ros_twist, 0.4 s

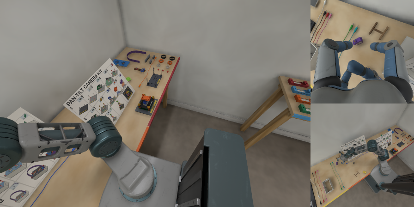R 571 403 120, 38 50 -78, -23 -77 -60, 6, tips 0 -49 157, 43 0 157, 0 -24 99, -43 0 157. Base. Head -74 50. Camera -39 89 748, 17 -62 -77, -96 -27 0

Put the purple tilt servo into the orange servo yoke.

twist: {linear: {x: 0.050, y: 0.107, z: -0.042}, angular: {x: 0.23, y: 0.12, z: -0.28}}
gripper: {position: 0.007}
thumb: {thumb_x: 0.000, thumb_y: 0.000, thumb_z: 0.000}
index: {index_x: 0.000, index_y: 0.000, index_z: 0.000}
middle: {middle_x: 0.000, middle_y: 0.000, middle_z: 0.000}
ring: {ring_x: 0.000, ring_y: 0.000, ring_z: 0.000}
cmd_vel: {linear: {x: 0.000, y: 0.000}, angular: {z: 0.000}}
head: {pan: 0.00, tilt: 0.00}
